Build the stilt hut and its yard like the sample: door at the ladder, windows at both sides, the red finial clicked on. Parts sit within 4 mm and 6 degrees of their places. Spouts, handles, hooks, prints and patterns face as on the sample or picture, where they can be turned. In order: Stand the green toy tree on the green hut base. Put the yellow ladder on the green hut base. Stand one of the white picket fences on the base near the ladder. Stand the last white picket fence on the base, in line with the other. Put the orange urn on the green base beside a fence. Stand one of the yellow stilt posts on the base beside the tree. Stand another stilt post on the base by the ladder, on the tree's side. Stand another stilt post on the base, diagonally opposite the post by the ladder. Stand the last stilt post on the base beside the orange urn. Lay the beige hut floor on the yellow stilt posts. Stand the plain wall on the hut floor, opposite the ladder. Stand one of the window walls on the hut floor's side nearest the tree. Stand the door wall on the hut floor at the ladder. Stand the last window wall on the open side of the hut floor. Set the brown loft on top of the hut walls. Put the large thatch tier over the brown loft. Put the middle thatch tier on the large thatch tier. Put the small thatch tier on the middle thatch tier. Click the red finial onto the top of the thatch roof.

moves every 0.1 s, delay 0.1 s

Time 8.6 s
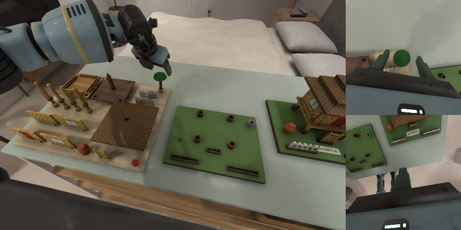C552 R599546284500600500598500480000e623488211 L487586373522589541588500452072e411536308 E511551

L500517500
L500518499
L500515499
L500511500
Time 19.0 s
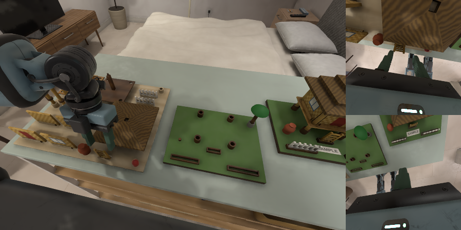C552 R599546284500600500598500480000e623488211 L447594295495596474598499479052e376538287 E512551

L493505499
L498502500500499501500
hold
L500500500
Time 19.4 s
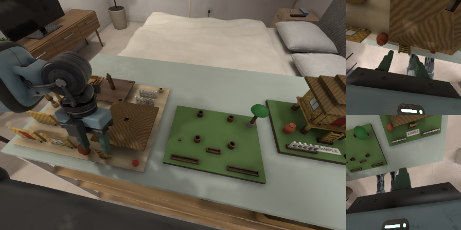C552 R599546284500600500598500480000e623488211 L445595295494596474598500480052e375538286 E511551

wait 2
L501506499
L501511498
L501515498
L501517499
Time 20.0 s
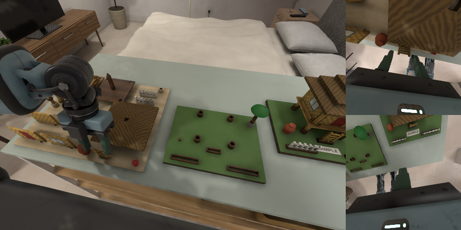C552 R599546284500600500598500480000e623488211 L445598294494596473598500480052e375539286 E511551

L500515500
L500511501
L500507500
hold
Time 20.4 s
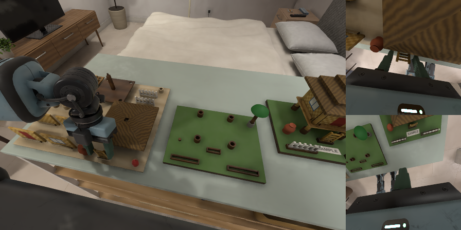C552 R599546284500600500598500480000e623488211 L446604294494596474598500480052e376542287 E511551

hold
L500499500500500500460
L500499500500500500460
L500500500500500500460
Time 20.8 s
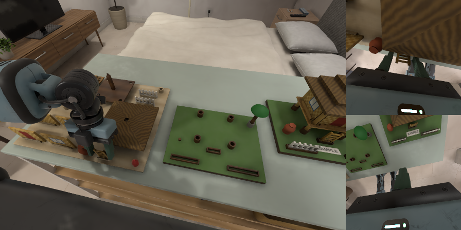C552 R599546284500600500598500480000e623488211 L446605294494596474598500480045e376542287 E511551

L500500500500500500490
L500500500500500500490
L500500500500500500490
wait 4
L500492500
L500483500
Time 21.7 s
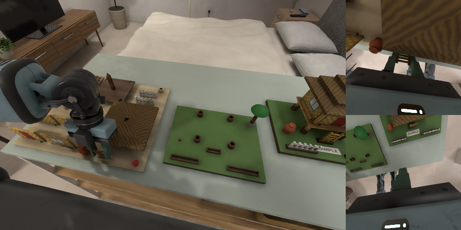C552 R599546284500600500598500480000e623488211 L446604294494596474598500480034e376542287 E511551

L500477500
L501475500
L504475501e501487502
L510477501
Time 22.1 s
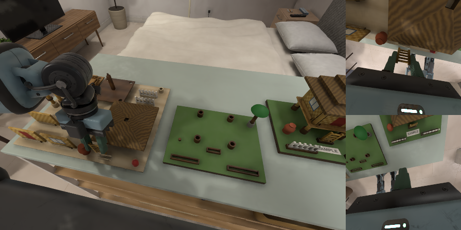C552 R599546284500600500598500480000e623488211 L446594294495596474598500480034e376539286 E511551

L522482501
L535486502
L545490503
L551493503e544491529
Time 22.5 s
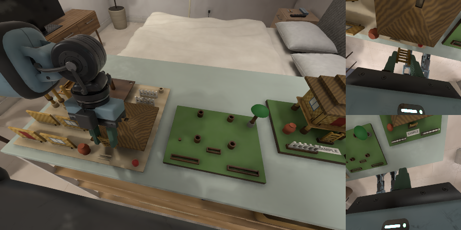C552 R599546284500600500598500480000e623488211 L460586295494596474598501480034e388534297 E511551

L553496503e549492527
L553497503e549495523
L553501502500500499500e550499519
L553505503e549500515
